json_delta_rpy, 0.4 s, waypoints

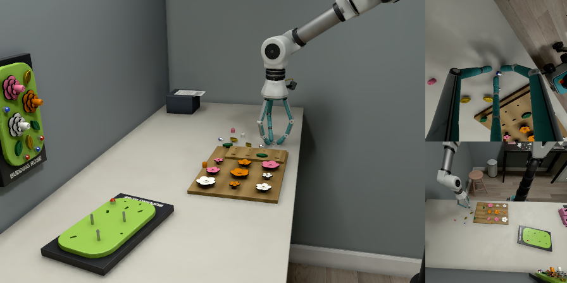R 395 -617 792, 0 0 -100, -39 92 0, 23, tips 0 -18 199, 16 9 199, -15 9 199. Base. Camera 243 655 1260, 25 -90 -35, -96 -27 -1

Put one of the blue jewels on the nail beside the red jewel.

{"arm": {"position": {"x": 0.3, "y": -0.1, "z": -0.5}, "rotation": {"roll": -0.1, "pitch": -0.1, "yaw": 0.0}, "grip": 0.09, "thumb": {"thumb_x": 0.0, "thumb_y": 4.0, "thumb_z": 0.0}, "index": {"index_x": -3.0, "index_y": -2.0, "index_z": 0.0}, "middle": {"middle_x": 3.2, "middle_y": -1.9, "middle_z": -0.1}}, "base": {"forward": 0.1, "left": -0.1, "turn_left": 0.0}}
